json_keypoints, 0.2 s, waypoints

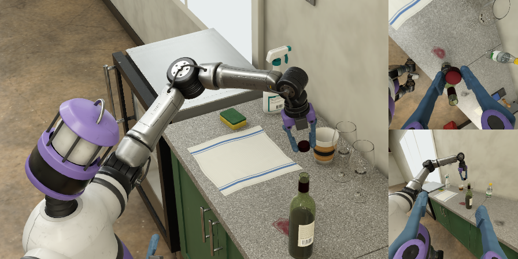R 369 -65 1310, 1 100 -9, 93 -4 -36, 100. L 488 536 1199, 15 10 -98, 87 45 18, 32. Camera 818 -912 2311, -34 74 -58, 92 38 -6
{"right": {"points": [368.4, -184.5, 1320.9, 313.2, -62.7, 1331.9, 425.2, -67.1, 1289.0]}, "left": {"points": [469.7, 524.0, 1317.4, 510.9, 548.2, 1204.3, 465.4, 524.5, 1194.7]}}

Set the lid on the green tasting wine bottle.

{"right": {"points": [368.7, -184.5, 1320.9, 313.3, -62.8, 1331.9, 425.3, -67.1, 1289.1]}, "left": {"points": [496.6, 487.1, 1337.4, 511.3, 497.5, 1218.3, 495.6, 485.1, 1217.0]}}
